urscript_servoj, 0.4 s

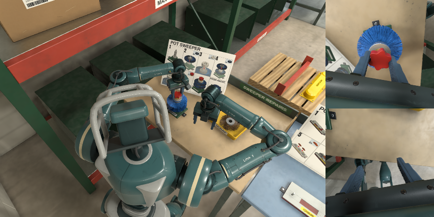R joints 104 46 -87 119 -74 97 -106, 372 -158 190, -1 1 -100, 0 -100 -1, 76. L joints 96 13 -90 67 -85 93 99, 546 45 138, 0 0 -100, -70 71 0, 42. Torso joints 402. Base. Camera -258 -232 1064, 57 26 -78, 40 -92 -2
servoj([1.8202, 0.8059, -1.5109, 2.0703, -1.2930, 1.6935, -1.8524]) # right
rq_move(79) # right
servoj([1.6731, 0.2206, -1.5773, 1.1693, -1.4849, 1.6240, 1.7311]) # left
rq_move(158) # left
set_torso([0.402])
set_base([0.000, 0.000, 0.0000])

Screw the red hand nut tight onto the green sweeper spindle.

servoj([1.8206, 0.8049, -1.5109, 2.0707, -1.2927, 1.6937, -1.8510]) # right
servoj([1.6594, 0.2237, -1.5544, 1.1708, -1.4997, 1.6368, 0.8237]) # left
rq_move(179) # left
set_base([0.000, 0.000, -0.0001])
